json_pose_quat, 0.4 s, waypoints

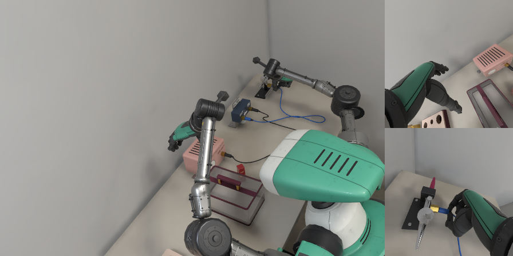R 579 -662 43, 21 -6 -98, -29 -96 -1, 0, tips 14 39 105, 19 54 108, 7 45 62, -10 43 56, -22 42 51. L 561 49 281, 0 0 -100, -100 0 0, 96, tips 15 12 123, 21 -106 124, 4 -106 125, -13 -107 122, -28 -104 102. Base. Camera -15 691 1053, 51 -59 -62, -83 -54 -17
{"right": {"position": [0.579, -0.662, 0.043], "rotation": [0.013, 0.983, -0.146, 0.108], "gripper": 0.000, "thumb": [0.014, 0.039, 0.105], "index": [0.019, 0.054, 0.108], "middle": [0.007, 0.045, 0.062], "ring": [-0.010, 0.043, 0.056], "little": [-0.022, 0.042, 0.051]}, "left": {"position": [0.561, 0.049, 0.281], "rotation": [0.001, -0.707, 0.707, -0.001], "gripper": 0.096, "thumb": [0.015, 0.012, 0.123], "index": [0.021, -0.106, 0.124], "middle": [0.004, -0.106, 0.125], "ring": [-0.013, -0.107, 0.122], "little": [-0.028, -0.104, 0.102]}, "base": [0.000, 0.000, 0.000]}

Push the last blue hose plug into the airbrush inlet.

{"right": {"position": [0.593, -0.657, 0.044], "rotation": [0.014, 0.984, -0.144, 0.107], "thumb": [0.020, 0.051, 0.097], "index": [0.022, 0.038, 0.098], "ring": [-0.011, 0.043, 0.056]}, "left": {"position": [0.564, 0.049, 0.279], "rotation": [0.000, -0.707, 0.707, 0.000]}, "base": [0.000, 0.000, 0.001]}
